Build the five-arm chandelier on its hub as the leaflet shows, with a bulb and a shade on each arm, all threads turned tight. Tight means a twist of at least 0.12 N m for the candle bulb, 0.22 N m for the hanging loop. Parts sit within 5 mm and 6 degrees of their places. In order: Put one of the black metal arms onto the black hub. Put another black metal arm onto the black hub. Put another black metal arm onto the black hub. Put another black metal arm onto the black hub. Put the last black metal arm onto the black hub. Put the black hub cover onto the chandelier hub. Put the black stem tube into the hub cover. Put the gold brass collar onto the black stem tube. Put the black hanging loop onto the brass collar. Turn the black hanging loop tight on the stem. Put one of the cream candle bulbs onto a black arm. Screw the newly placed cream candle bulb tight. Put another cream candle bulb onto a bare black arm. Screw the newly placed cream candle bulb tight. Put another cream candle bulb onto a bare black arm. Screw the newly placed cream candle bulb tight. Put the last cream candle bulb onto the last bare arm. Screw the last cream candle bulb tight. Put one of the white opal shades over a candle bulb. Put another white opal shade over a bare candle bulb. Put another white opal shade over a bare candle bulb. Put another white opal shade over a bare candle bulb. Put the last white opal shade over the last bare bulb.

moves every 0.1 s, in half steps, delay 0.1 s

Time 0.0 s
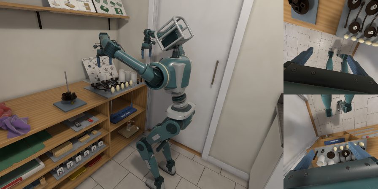C524 R513567614501600500442501419110e583525640 L428577554500600500558500582110e455534486

hold
R500496500 L500496500
R500486500e500486500 L500486500e500486500
R500472500e500472500 L500472500e500472500
R500460500e500460500 L500460500e500460500
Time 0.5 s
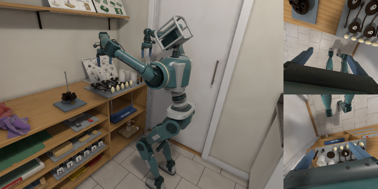C524 R513564614501600500442501419110e583522639 L428574555500600500558500582110e456531486

R500452500e500456500 L500452500e502456501
R500448500e499454497 L500446500e501454503
R500452500e500456500 L500452500e502456501
R500458500e500458500 L500458500e500458500
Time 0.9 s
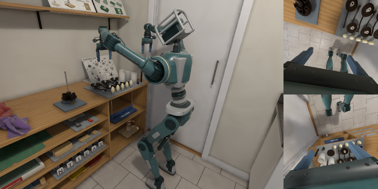C524 R513554614501600500442501419110e583512639 L428563554500600500558500582110e456521487

R500460500e500458500 L500460500e500458500
R500458500e500458500 L500458500e500458500
R500458500e500458500 L500458500e500458500
R500460500e500460500 L500460500e500460500
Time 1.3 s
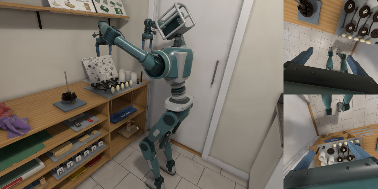C524 R513545614501600500442501419110e583503639 L428554554500600500558500582110e456513487

R500460500e500460500 L500462500e500460500
R500460500e500460500 L500462500e500460500
R500460500e500460500 L500460500e500460500
R500460500e500460500 L500460500e500460500
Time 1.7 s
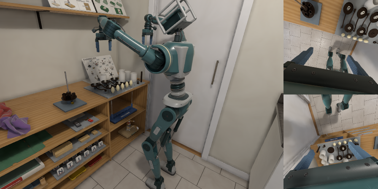C524 R513536614501600500442501419110e583495639 L428546554500600500558500582110e456504487

R500464500e499460502 L500464500e498462499
R500474500e501464503 L500474500e497464496
R500488500e501480503 L500488500
R500498500
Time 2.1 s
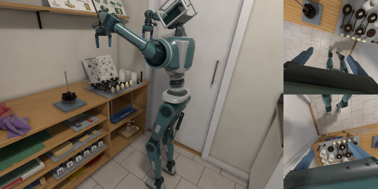C524 R513531614501600500442501419110e583488640 L428540555500600500558500582110e456497486

hold
hold
hold
hold
B500503500
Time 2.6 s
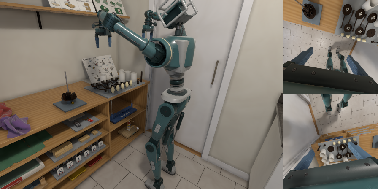C524 R513531614501600500442501419110e583488640 L428540554500600500558500582110e456497486

B500508500
B500515500
B501522500
B501527500
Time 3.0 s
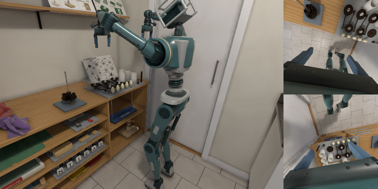C524 R510531610501600500442501419110e579488635 L425540550500600500558500582110e452497482

B501531500
B501534500
B501535500
B501535500
